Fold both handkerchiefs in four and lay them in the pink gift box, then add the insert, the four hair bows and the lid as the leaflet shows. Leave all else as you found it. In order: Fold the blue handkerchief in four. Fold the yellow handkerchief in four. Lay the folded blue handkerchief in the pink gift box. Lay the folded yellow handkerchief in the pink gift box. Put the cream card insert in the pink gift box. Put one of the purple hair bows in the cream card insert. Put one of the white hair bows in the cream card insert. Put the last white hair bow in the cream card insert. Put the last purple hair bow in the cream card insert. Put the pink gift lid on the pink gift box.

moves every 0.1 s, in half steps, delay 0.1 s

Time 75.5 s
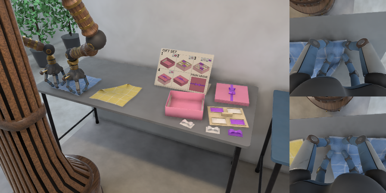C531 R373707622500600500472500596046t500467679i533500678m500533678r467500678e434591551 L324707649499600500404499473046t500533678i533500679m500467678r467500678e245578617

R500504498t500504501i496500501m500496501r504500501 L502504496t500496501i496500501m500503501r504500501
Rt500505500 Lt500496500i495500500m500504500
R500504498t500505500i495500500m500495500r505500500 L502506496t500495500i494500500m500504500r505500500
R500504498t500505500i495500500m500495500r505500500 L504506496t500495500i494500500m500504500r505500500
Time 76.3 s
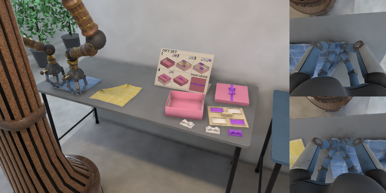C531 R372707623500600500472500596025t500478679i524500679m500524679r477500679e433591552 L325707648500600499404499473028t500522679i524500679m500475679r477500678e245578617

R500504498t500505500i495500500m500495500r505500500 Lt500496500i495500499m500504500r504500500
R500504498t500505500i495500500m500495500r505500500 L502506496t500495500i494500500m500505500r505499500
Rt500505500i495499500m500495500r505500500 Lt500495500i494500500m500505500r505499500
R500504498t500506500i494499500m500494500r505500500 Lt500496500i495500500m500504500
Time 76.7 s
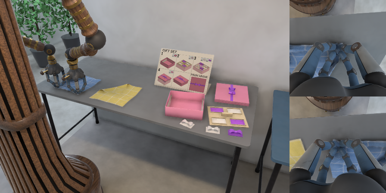C531 R372707623499600500472500596016t500483680i520502679m501519679r483500679e433591552 L326707648500600500404500473016t500516679i519500679m500480679r483500679e245579616

R498506498t500501499i499498499m499494499r505500500 L500506498t500495500i494500500m500505500r505500500
Rm499493499r505500500 L500506498t500495500i494501499m500505500r505500500
Rt500497500m499494500r505500500 L500506498i494500499m500505500r505500500
R500504498m499500500r505501500 L500506498t500495500i494500499m499501500r505500500
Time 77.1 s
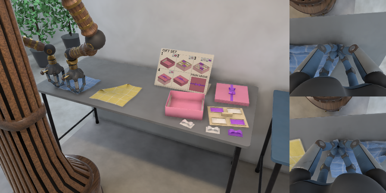C531 R371707623500600500472500596009t500484679i518501678m501513679r489499679e433591552 L326707648500600500404500473007t500511679i515499680m501484679r487500679e246579616

Rr505501500 Lt500499500i494501500r506500500
R500504496500500500500r506501502 Li493501499r501500499
R500504496t500504498i494500498m499493497r507500498 Lt500493496i489501494m499510495r510500494
Rt500514492i480500489m499478487r518500486 Lt500482490i476501484m499524486r523500484
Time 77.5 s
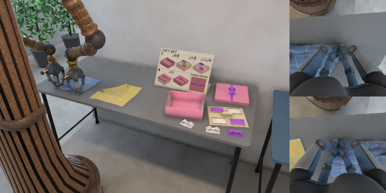C531 R371706623500600500472500596011t500484679i518500678m501515679r495500680e433591552 L326707647500600499404499473007t500511680i512499680m500485679r488499680e246579616

Rt500523485i469500479m499465476r529500473 L500508500t500474483i465501473m500535476r535501474
Rt500525483i469500477m498462472r533500470 Lt500473481i463502470m500536473r537500471
Rt500522485r533501472
hold
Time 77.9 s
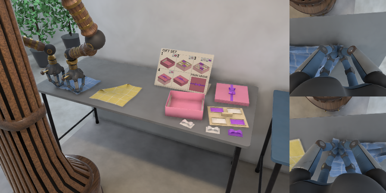C531 R371707623500600500472500596002t500488677i512499675m501510678r494499678e432591552 L326707648500600499404500473001t500508678i511499679m500488678r490499679e246579616

Lt500475482
R502494496 L498496498
R502478496 L498482498
R502464498 L500466498i464502471r536501472
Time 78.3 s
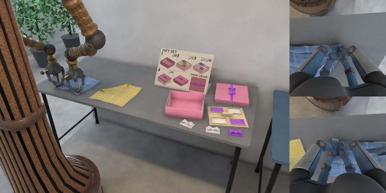C531 R371705623500600500472500596002t500488677i511499675m502510678r493499678e433591552 L326705648500600500404500473000t500508678i511498679m501489677r491499678e245578617

R502456496 L500456498
R502456496i473501480 L500458498
R502462498 L500462498
R500476498 L502474498
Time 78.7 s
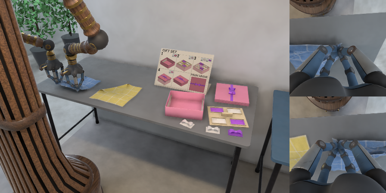C531 R371696623500600500472500596002t500488677i511499675m502510678r493499678e437590550 L326696648500600500404500473000t500508678i511498679m501489677r491499678e241575618

L500490498
hold
hold
hold
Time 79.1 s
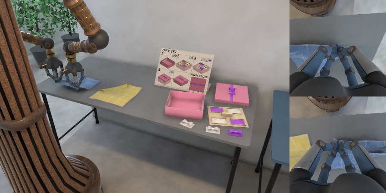C531 R371695623500600500472500596002t500488677i511499675m502510678r493499678e437590550 L326695648499600500404499473000t500508678i511498679m501489677r491499678e240575618

R500472496502500498500e514492505 L500472496502500498500
R500442494504500498500 L500442494504500498500
R500418494504500498500 L500418494506500498500
R498404494506500496500 L498404492506500496500
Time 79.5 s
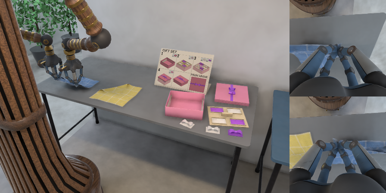C531 R371684623501600502472498596002t500488677i511499675m502510678r493499678e442588549 L326684647501600503404502473000t500508678i511498679m501489677r491499678e235571618

R496398492506500496500e528484505 L498396492506500496500
R496396492506500496500e525482511 L498396492506500496500
R498396494506500496500e519484513 L500396492506502496500
R498396494504500496500e515486517 L500396492504500496500
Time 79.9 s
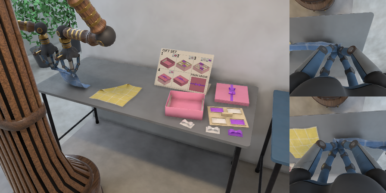C531 R370661622503600508472493596002t500488677i511499675m502510678r493499678e448585550 L326661646504600508404506473000t500508678i511498679m501489677r491499678e225562618

R498396494504500494500 L500394494504500498500
R500404496504500494500 L500404496506500498500
R507452510502500498500 L509450511
R519504529498500502500 L519504529498500502500
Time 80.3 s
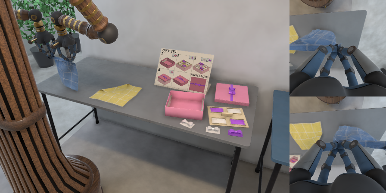C531 R371644623506599511472491596002t500488677i511499675m502510678r493499678e450582553 L327644648506599511404509473000t500508678i511498679m501489677r491499678e221557620

R528546547494500504500 L530546546494500504500
R535566560494500504500 L537566558494500504500
R539568566494500504500e495488528 L541568564494500504500
R541562568496500504500e494484536 L541562568496500502500
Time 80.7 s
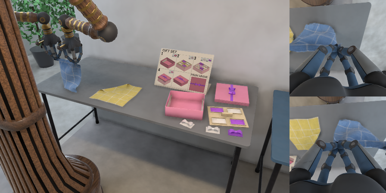C531 R377656635504600506472496596002t500488677i511499675m502509678r493499678e449581558 L333656659503600506404504473000t500508678i511498679m501489677r491499678e234562628

R542558570498500504500 L540558570498500502500
R542558570498500502500 L540556570498500502500
R542556572498500502500 L542556570498500502500
R540558570498500504500 L540558570498500502500
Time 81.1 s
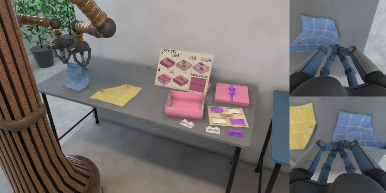C531 R386669651502600502472499596002t500488677i511499675m502509678r493499678e445578567 L342669676501600502404501473000t500508678i511498679m501489677r491499678e250566636

R537564562498500504500e467480550 L537564560498500502500
R526570543e464484544 L526568543498500500500
R500570498502500502500 L500568498
R476566455 L476564455
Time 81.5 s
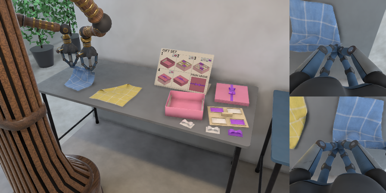C531 R391685660500600499473501596002t500488677i511499675m502509678r493499678e438576574 L347685684500600498404499473000t500508678i511498679m501489677r491499678e264570638

R469550440 L469548442504500500500
R476530453 L476530453
R489516475 L489516475
R498508492 L498506494
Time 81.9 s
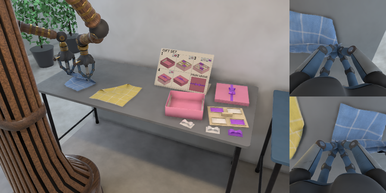C531 R385693650500600501472499596002t500488677i511499675m502509678r493499678e435581568 L342693674500600500404500473000t500508678i511498679m501489677r491499678e260575631

hold
hold
hold
hold
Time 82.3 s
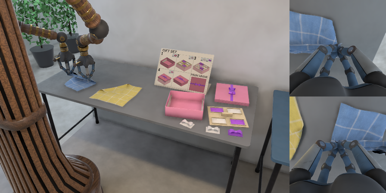C531 R386693651500600500472500596002t500488677i511499675m502509678r493499678e435581568 L342693675499600500404499473000t500508678i511498679m501489677r491499678e260575631

hold
hold
hold
hold
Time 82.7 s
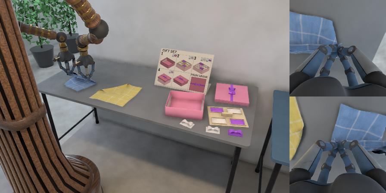C531 R386693651500600500472500596002t500488677i511499675m502509678r493499678e435581568 L342693675499600500404499473000t500508678i511498679m501489677r491499678e260575631

R498474492 L497476490502500498500e486490505
R493448482502500498500 L493448482
R489426473504500496500e535498480 L487426475504500498500
R486414469504500496500e537496480 L486412469504500498500
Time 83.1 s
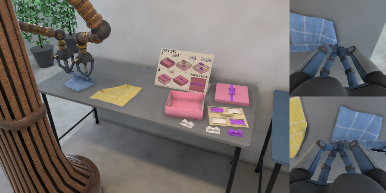C531 R384681647501600503473498596002t500488677i511499675m502509678r493499678e441581564 L340681672501600503404502473000t500508678i511498679m501489677r491499678e252572631

R486406467504500496500e533496482 L482406465504500498500
R482408463504500498500e527496483 L482408465504500498500
R480410459504500498500e523496485 L480410461504500498500
R476412455504500496500e519496489 L478412457504500498500
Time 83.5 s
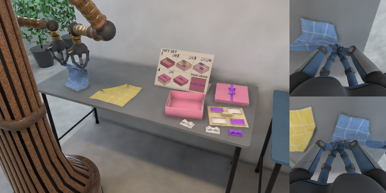C531 R380663641503600507473494596002t500488677i511499675m502509678r493499678e448581558 L336663665503600507404505473000t500508678i511498679m501489677r491499678e239565628

R476414453504500496500 L476414453504500498500
R476414453502500496500 L476412453504500498500
R476414453502500496500 L476414453502500498500
R476418455504500496500 L478418455502500498500
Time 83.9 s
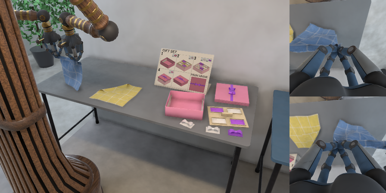C531 R375644631505599510472491596002t500488677i511499675m502509678r493499678e451581556 L331644655505599510404508473000t500508678i511498679m501489677r491499678e227559624

R480434461e504494508 L482434465502502498500
R485454471500500498500 L487452473502502498500
R495476486 L495474486
R500492494 L500492494
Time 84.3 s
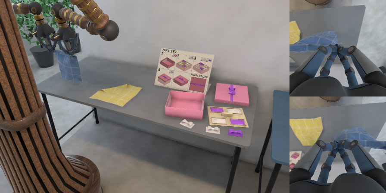C531 R372633625506599512472490596002t500488677i511499675m502509678r493499678e451580557 L328633650507599512404510474000t500508678i511498679m501489677r491499678e221555622

hold
hold
R500498496
hold
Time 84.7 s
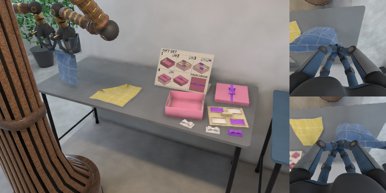C531 R372633626506599512472491596002t500488677i511499675m502509678r493499678e451580557 L328633650507599512404510474000t500508678i511498679m501489677r491499678e221555622

hold
hold
hold
hold
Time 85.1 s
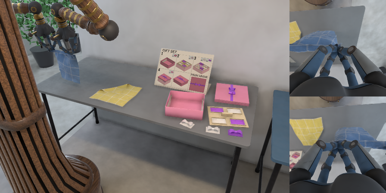C531 R372633625507599512472491596002t500488677i511499675m502509678r493499678e451580557 L328633650507599512404510474000t500508678i511498679m501489677r491499678e221555622

hold
hold
hold
hold
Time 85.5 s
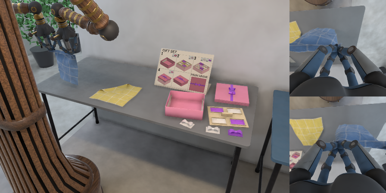C531 R372633625507599512472491596002t500488677i511499675m502509678r493499678e451580557 L328633650507599512404510474000t500508678i511498679m501489677r491499678e221555622

hold
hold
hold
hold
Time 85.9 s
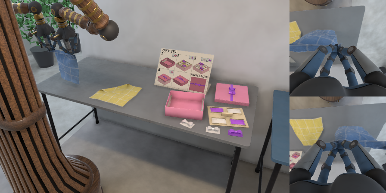C531 R372633625507599512472491596002t500488677i511499675m502509678r493499678e451580557 L328633650507599512404510474000t500508678i511498679m501489677r491499678e221555622

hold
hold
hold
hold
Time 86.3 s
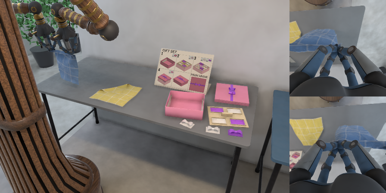C531 R372633625507599512472491596002t500488677i511499675m502509678r493499678e451580557 L328633650507599512404510474000t500508678i511498679m501489677r491499678e221555622

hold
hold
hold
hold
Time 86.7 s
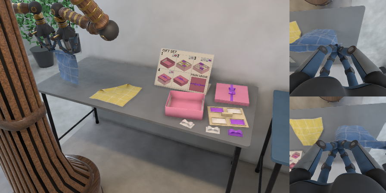C531 R372633625507599512472491596002t500488677i511499675m502509678r493499678e451580557 L328633650507599512404510474000t500508678i511498679m501489677r491499678e221555622

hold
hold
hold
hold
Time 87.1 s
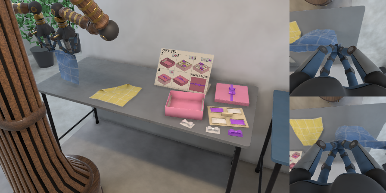C531 R372633625507599512472491596002t500488677i511499675m502509678r493499678e451580557 L328633650507599512404510474000t500508678i511498679m501489677r491499678e221555622

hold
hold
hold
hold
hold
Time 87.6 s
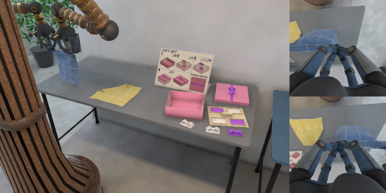C531 R372633625507599512472491596002t500488677i511499675m502509678r493499678e451580557 L328633650507599512404510474000t500508678i511498679m501489677r491499678e221555622

R502498498 L504498500
R516498505502506500500 L521498515500506500500
R531500514500516500500 L542498532500514502500
R547500524500524502500 L564500547500520502500
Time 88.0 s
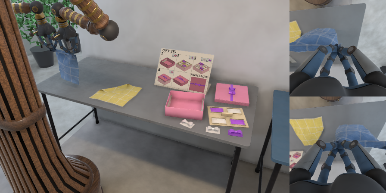C531 R375633627507599512478490597002t500488677i511499675m502509678r493499678e451581556 L332633654507599511403509479000t500508678i511498679m501489677r491499678e226555627

R556500531500530502500 L577500558500526500500
R560500533500532500500 L583498562500528500500
R556498533500532500500 L583496562500528500500
R556498535500532500500e504496506 L581496562500526500500
